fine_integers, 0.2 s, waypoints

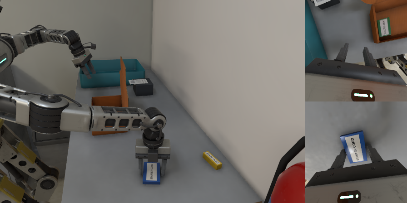R 596 -322 17, 0 0 -100, 97 -25 0, 64. L 407 290 177, 38 2 -92, -43 -88 -20, 45. Base. Camera 439 -877 562, 24 87 -43, 97 -25 3
59581,-32160,1659,24838,19215,44,6403,40746,28967,17724,-28805,7240,-5627,4469,0,0,0

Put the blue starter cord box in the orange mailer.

59532,-32152,1702,24850,19194,67,6103,40755,28963,17663,-28759,7049,-5701,4469,-18,0,1
